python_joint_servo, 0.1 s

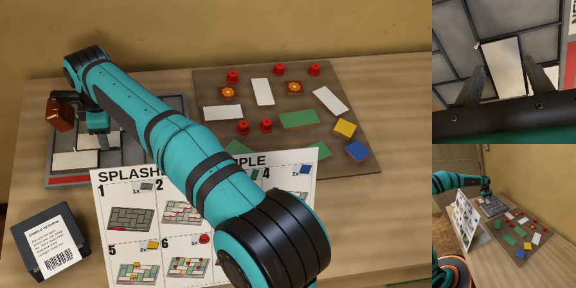R joints -19 17 90 0 72 -61, 778 245 47, 0 0 -100, -99 17 0, 57. Base. Camera 111 231 884, 54 -24 -81, -32 -95 6
arm.servo_j([-0.329, 0.296, 1.578, 0.002, 1.259, -1.071])
arm.gripper.move(0.057)
base.move(0.000, 0.000, 0.000)

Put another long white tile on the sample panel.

arm.servo_j([-0.297, 0.274, 1.540, 0.002, 1.321, -1.015])
